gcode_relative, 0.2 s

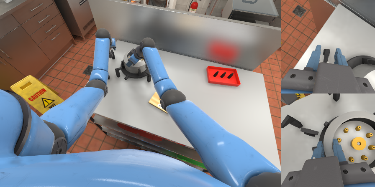R 666 206 1004, 18 52 -83, 95 -32 0, 27. L 783 376 1002, 54 16 -83, 28 -96 0, 38. Base. Camera 98 14 1606, 50 11 -86, 21 -98 0

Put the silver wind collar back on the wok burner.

T1 G91 G1 X0.7 Y-0.2 Z-7.4 A0.0 B0.0 C0.0 S21.3
